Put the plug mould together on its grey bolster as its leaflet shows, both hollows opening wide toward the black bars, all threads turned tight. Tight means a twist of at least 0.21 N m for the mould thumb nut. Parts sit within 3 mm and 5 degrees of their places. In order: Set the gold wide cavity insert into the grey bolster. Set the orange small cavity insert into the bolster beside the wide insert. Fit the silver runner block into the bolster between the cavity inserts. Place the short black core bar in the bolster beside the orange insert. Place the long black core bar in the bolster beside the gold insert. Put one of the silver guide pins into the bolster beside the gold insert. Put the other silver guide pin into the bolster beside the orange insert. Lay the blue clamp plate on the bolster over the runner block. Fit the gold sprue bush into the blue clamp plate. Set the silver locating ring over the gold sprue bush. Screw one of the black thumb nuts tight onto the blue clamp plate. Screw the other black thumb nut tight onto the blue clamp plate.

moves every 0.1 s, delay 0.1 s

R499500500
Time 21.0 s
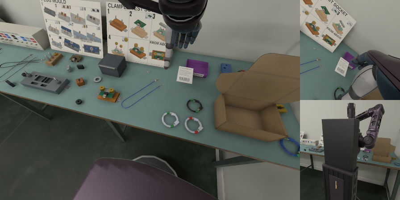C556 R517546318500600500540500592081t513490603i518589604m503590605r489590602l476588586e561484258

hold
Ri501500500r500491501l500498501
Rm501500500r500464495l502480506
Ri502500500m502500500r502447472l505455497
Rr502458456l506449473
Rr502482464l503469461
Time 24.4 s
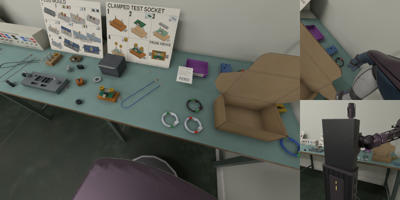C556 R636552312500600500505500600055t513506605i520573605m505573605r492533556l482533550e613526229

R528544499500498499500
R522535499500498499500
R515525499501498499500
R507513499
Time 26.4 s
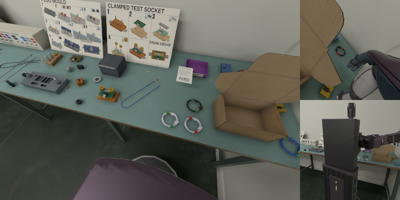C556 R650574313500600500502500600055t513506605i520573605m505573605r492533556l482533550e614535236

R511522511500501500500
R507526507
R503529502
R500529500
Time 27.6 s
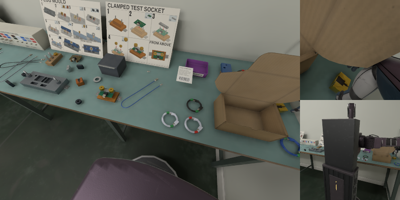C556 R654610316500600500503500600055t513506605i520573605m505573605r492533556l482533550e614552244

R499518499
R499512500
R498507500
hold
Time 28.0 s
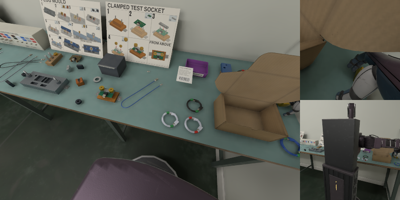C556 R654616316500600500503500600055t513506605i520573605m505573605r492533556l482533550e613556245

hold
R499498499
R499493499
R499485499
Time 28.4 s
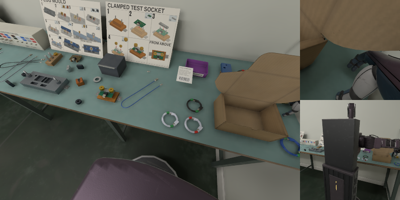C556 R654615316500600500503500600055t513506605i520573605m505573605r492533556l482533550e613555245

R498472499e503481495
R497460498
R495451495
R493447492
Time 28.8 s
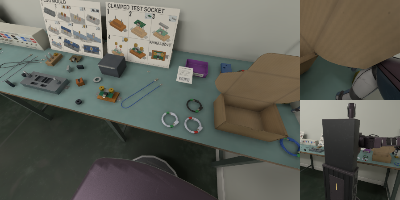C556 R653601315500600500503500600055t513506605i520573605m505573605r492533556l482533550e615546241

R492447491
R491451491
R493461493
R495475495
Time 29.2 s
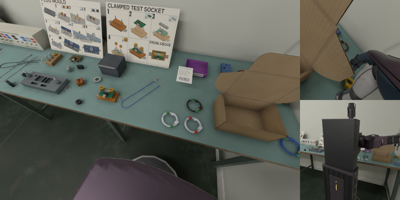C556 R651582312500600500503500600055t513506605i520573605m505573605r492533556l482533550e615538234

R497488498
hold
R499499499
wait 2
R499497498500501499500t500492500i500508500m500507500e499494497
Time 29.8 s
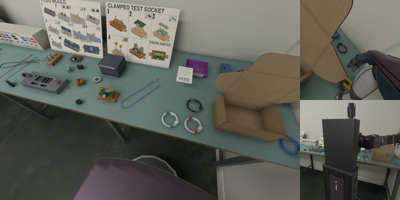C556 R650579311500600500503500600055t513506605i520573605m505573605r492533556l482533550e615537233

R501493496500503497500e500493494
R502486492500506495500
R503482488499508494500m500502500
R504479486499509493500
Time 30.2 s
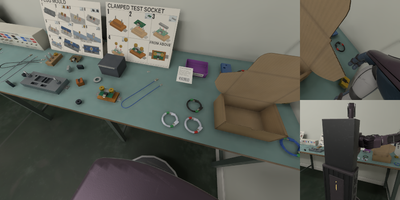C556 R651575309504600499509500600070t513498605i520581605m505580605r492533556l482533550e615534228

R504480486499509493500
R503484490499507494500
R502489493499504496500
hold
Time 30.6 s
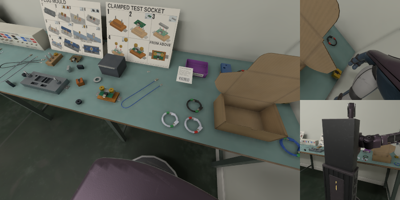C556 R654568304513599497520500598071t513498605i520581605m505581605r492533556l482533550e615532224

hold
R499499500500500500500
hold
R498499500
B504499502
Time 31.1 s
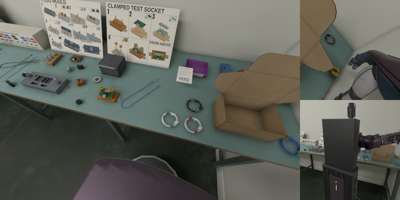C556 R654567304514599497521500598071t513498605i520581605m505581605r492533556l482533550e615531224

B515494509
B530489517
B543485524
B549483528
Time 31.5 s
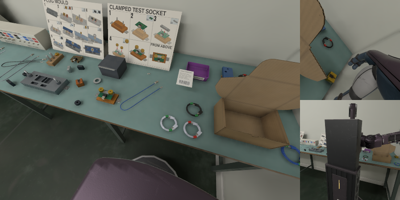C556 R654567304514599497521500598071t513498605i520581605m505581605r492533556l482533550e616532225

B549483528
B542485524
B529489517
B513495508
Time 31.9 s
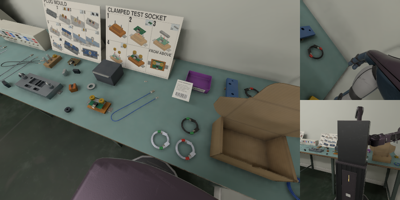C557 R653568304513599496520501598071t513498605i520581605m505581605r492533556l482533550e614531222

hold
hold
hold
hold
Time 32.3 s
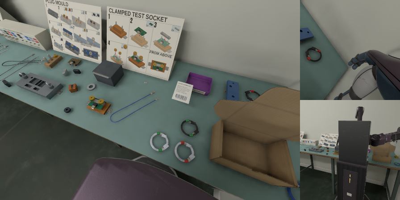C556 R654567304514599497521500598071t513498605i520581605m505581605r492533556l482533550e616532224

R501502502
hold
hold
R499504498500501500500
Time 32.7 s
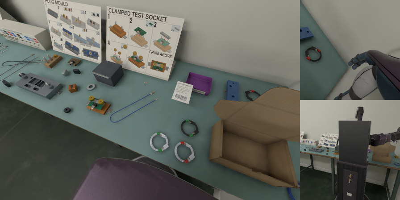C556 R654568304514599497520500598071t513498605i520581605m505581605r492533556l482533550e615532224

R500511496500502500500
R502522493500504500500
R503530490500506500500
R504537487500507500500
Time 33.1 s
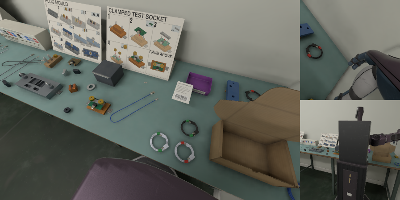C556 R655576301513599496526501597071t513498605i520581605m505581605r492533556l482533550e616535221

R505541486500507500500
R505541487500507499500
R504535489500507499500
R502525491500505500500
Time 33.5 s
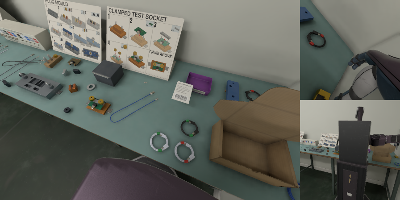C556 R657592296513599494535500593071t513498605i520581605m505581605r492533556l482533550e616541216

R500516494500503500500
R500508497
R499502499
hold
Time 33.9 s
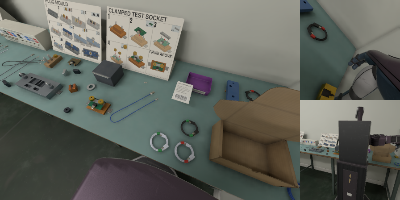C556 R658597294513599494538500592071t513498605i520581605m505581605r492533556l482533550e617542216

hold
R500503499
R501508497
R502514495
R502518494
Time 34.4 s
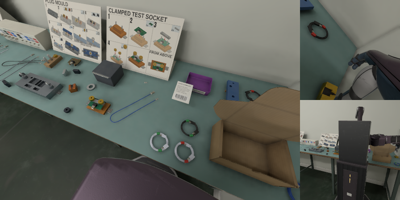C556 R659600293513599494538500593071t513498605i520581605m505581605r492533556l482533550e617543215

R503522493
R503522493
R502520493
R502519494
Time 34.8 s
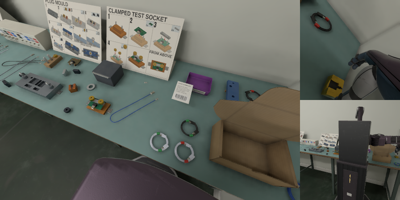C556 R660609291513599494538501593071t513498605i520581605m505581605r492533556l482533550e617546215

R501518497
R500515499
R498511500
R498507500
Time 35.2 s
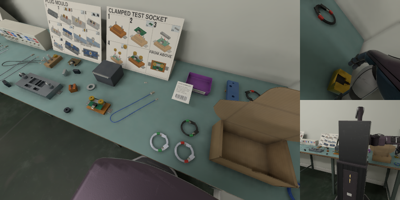C556 R661616290513599494538501593071t513498605i520581605m505581605r492533556l482533550e617548216

R499503500501500500500
hold
hold
hold
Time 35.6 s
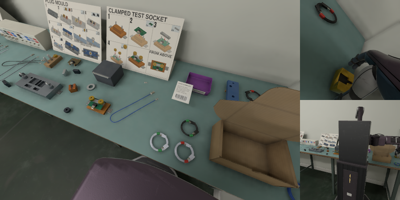C556 R661617290513599495538500593071t513498605i520581605m505581605r492533556l482533550e617548216

Rt500504500i500495500m500495500
hold
Rt500504500i500495500m500495500
Rt500503500i500495500m500495500
Rt500503500i500495500m500495500
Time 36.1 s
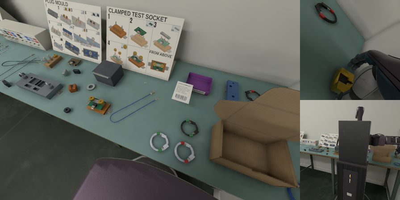C556 R661617290513599495538500593059t513502605i520574605m505574605r492533556l482533550e617548216

Rt500503500i500495500m500495500
Rt500503500i500495500m500495500
Rt500503500i500495500m500495500
Rt500504500i500495500m500495500
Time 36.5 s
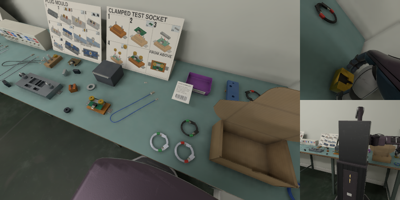C556 R661617290513599495538500593049t513506605i520568605m505568605r492533556l482533550e617548216

Ri500495500m500495500
Rt500504500i500495500m500495500
Rt500499500i500495500m500495500
Ri500495500m500500499
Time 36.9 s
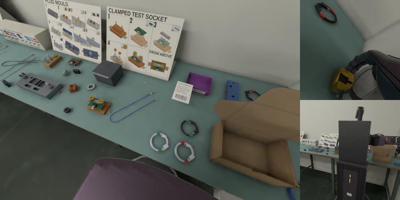C556 R661617290513599495538500593042t513508605i520562605m505564606r492533556l482533550e617548216

Ri500495500
Ri500495500m500501500
Rt500504500i500498500m500498500r500500499
Rt500512499i499495498m500494499r500500498l500500499
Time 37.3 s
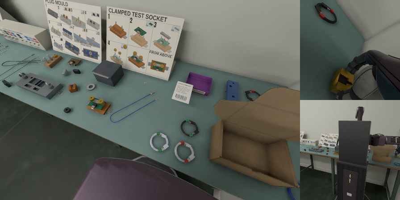C556 R661617290513599495538500593042t513506605i520558606m505564605r492533556l482533550e617548216

Rt501519498i499493498m500491498r500500497l500500498
R498498500t501519498i499492498
R498494500t501520497i499489497m500490497r500500497l501500498
R498488501l501500498
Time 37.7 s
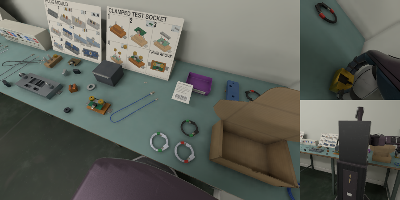C556 R661616290513599495538500593038t513509605i520558605m505562605r492533553l482533547e617548216

R498481502r500500498
R496475505r500500498l500500498
R495470507
R494468509r500500498l500500498
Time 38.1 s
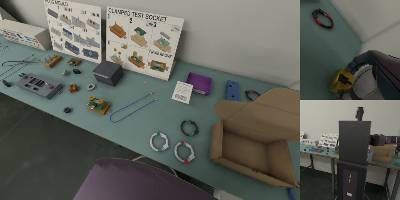C556 R660608291513599495538500593038t513509605i520558605m506561605r492533550l482533545e617546215

R494468509
R494471509
R495478507
R496486504t501519497r500501499l500501499
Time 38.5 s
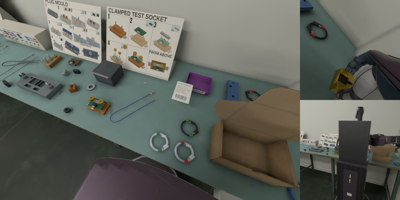C556 R658597295513599495538500593038t513509605i520558605m506561605r492533549l482533544e617544215

hold
hold
hold
R494494504500499500500
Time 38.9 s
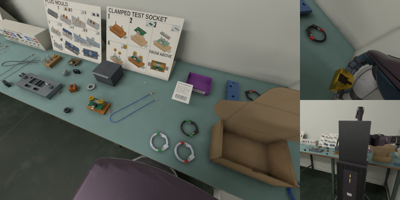C556 R658596295513599495538500593038t513509605i520558605m506561605r492534548l482534543e616543216

R488489509500497500500r500501499l500501500
R479481516500495500500
R471474522500493500500
R465469526500491500500
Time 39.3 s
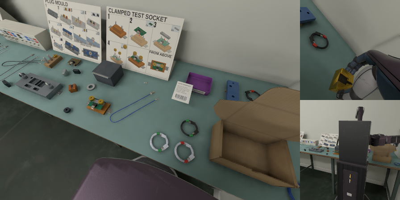C556 R651589301513599496532500595038t513509605i520558605m506561605r492535547l482535543e616541218

R462469528500490500500r499501500
R460471528500490500500
R458474528500490500500e497484520
R456478528500490500500e496484521
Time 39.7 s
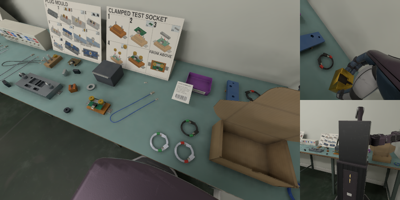C556 R635578313514599498518500598038t513509605i520558605m506561605r491535547l482535543e616536225

R454482527500490500500e495485522
R452486526500489500500
R451489525500489500500
R450492524500489500500
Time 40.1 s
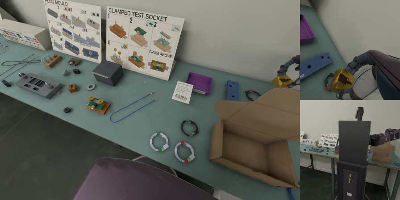C556 R616572324514599499503500600038t513509605i520558605m506561605r491535547l482535543e614530235

R449494523500489500500
R448496522500489501500e491492526
R447497521500489500500e489490526
R447499519500489500500e488491526
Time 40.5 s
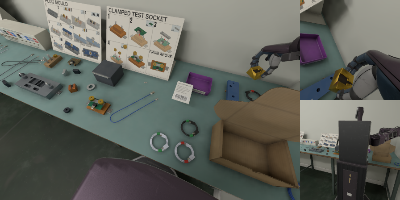C556 R596571334514599501487501599038t513509605i520558605m506561605r491535547l482535543e610527246

R446499518500489500500e487493526
R446499516500490501500e486495527
R445500515500490500500e484496528
R446500514501490500500e482495527
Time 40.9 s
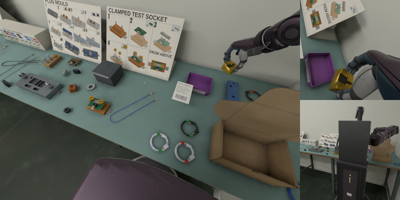C556 R574572341514599503473501596038t513509605i520558605m506561605r491535547l482535543e604525258

R446500513501490500500e480495527
R444500512500490500500e478495528
R445500511500490500500e477497528
R445500510500490501500e475498527
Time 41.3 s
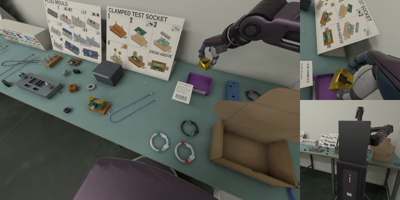C556 R552572347513599505459501591038t513509605i520558605m506561605r491535547l482535543e595523269

R444501509500490501500e473499526
R444502507501490500500e471499525
R446505506501490500500e471501524
R449513505500491500500
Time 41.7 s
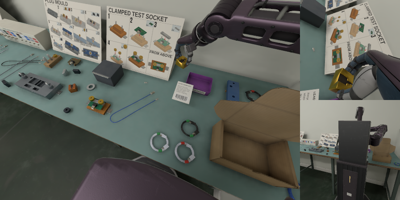C556 R529574350512599507447500585038t513509605i520558605m506561605r491535547l482535543e583522280

R452521504500492500500
R457526503500493500500
R462527502500494500500
R471521501500495500500
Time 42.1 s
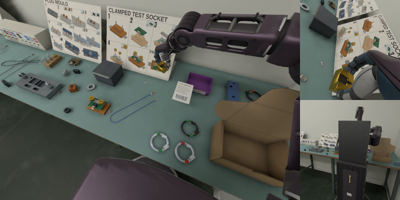C557 R511584352511599508438501578038t513509605i520558605m506561605r491535547l482535543e572528288

R481514500
R490506500
hold
hold
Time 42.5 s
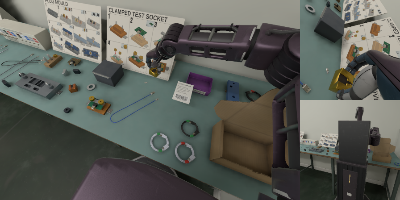C556 R506588353511599508436501577038t513509605i520558605m506561605r491535547l482535543e568531291

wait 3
R500498498
Re501498499
hold
hold
